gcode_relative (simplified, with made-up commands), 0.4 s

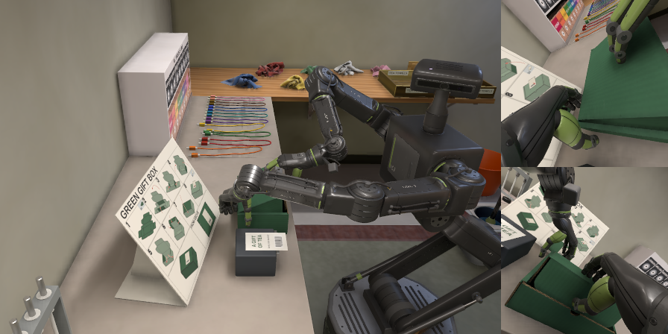R 513 -14 117, 45 -5 -89, 89 -10 45, 51, tips 15 13 124, 20 78 125, 4 79 125, -13 77 122, -28 75 109. L 638 53 60, -9 -3 -100, -40 91 1, 68, tips 15 -5 125, 22 -88 125, 4 -88 125, -13 -89 122, -27 -89 109. Base. Camera 779 1073 804, -14 -86 -49, -99 15 2

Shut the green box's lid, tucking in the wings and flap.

T1 G91 G1 X-9.8 Y-5.3 Z-1.2 A1.6 B14.7 C0.2 S53.0
T1 M100 (thumb) 0.2 -7.8 0.3
T1 M100 (index) -0.1 3.6 0.5
T1 M100 (middle) 0.1 2.7 0.0
T2 G91 G1 X0.2 Y0.3 Z-0.1 A0.0 B0.0 C0.0 S67.8
T2 M100 (index) -1.1 -0.5 0.0
